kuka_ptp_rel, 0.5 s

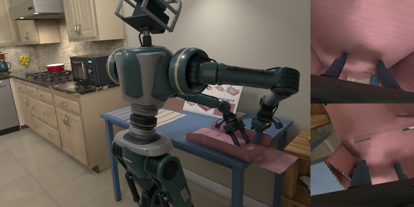R joints 78 62 -109 94 92 -54 -56, 429 -316 834, 1 20 -98, -100 7 1, 0. L joints 58 -17 -94 52 77 -46 -28, 387 -265 818, -4 -55 -84, 100 -6 0, 70. Torso joints 455. Base. Camera -672 -778 1374, 65 70 -28, 72 -69 -7

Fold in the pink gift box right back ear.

R: PTP_REL {A1 -0.72, A2 5.86, A3 -0.14, A4 3.21, A5 -0.63, A6 0.49, A7 -2.80}
R: GRIP(0.3)
L: PTP_REL {A1 0.01, A2 0.00, A3 -0.03, A4 0.05, A5 -0.05, A6 0.01, A7 0.08}
L: GRIP(70.2)
